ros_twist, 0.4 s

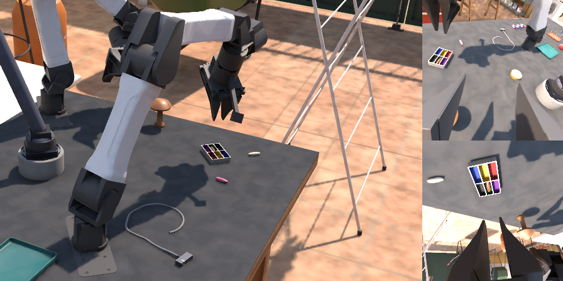R 407 -20 112, -4 47 -88, -100 -8 0, 20. L 255 147 167, 3 -94 -34, -99 -8 13, 75. Camera -115 -1412 820, 30 83 -46, 95 -31 7

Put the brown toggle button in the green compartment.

finished: true
